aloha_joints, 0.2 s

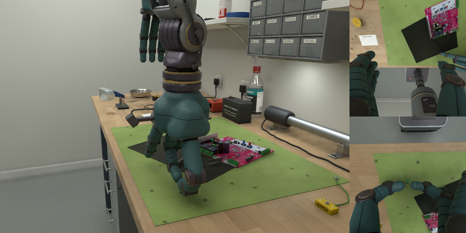R joints -4 50 -12 108 -23 23 -72, 637 -200 23, 0 4 -100, 2 100 4, 16, tips 0 -24 208, 37 164 207, 0 21 210, -37 164 207. L joints -8 34 -8 92 -19 56 102, 720 221 301, 0 0 -100, 0 -100 0, 202, tips 0 120 232, 37 -117 234, 0 -117 234, -37 -117 234. Torso joints 260. Camera 420 -761 353, 33 91 -26, 94 -34 0
[-0.140, 0.592, -0.137, 1.607, -0.332, 0.980, 1.787, 1.00, 0.000, 0.120, 0.232, 0.037, -0.117, 0.234, 0.000, -0.117, 0.234, -0.037, -0.117, 0.234, -0.072, 0.879, -0.214, 1.879, -0.397, 0.393, -1.254, 0.08, 0.000, -0.024, 0.208, 0.037, 0.164, 0.207, 0.000, 0.021, 0.210, -0.037, 0.164, 0.207, 0.260]

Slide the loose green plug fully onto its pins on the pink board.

[-0.140, 0.592, -0.137, 1.607, -0.331, 0.980, 1.787, 1.00, 0.000, 0.120, 0.232, 0.037, -0.117, 0.234, 0.000, -0.117, 0.234, -0.037, -0.117, 0.234, -0.070, 0.890, -0.215, 1.876, -0.398, 0.385, -1.252, 0.08, 0.000, -0.024, 0.208, 0.037, 0.164, 0.206, 0.000, 0.022, 0.211, -0.037, 0.164, 0.206, 0.260]
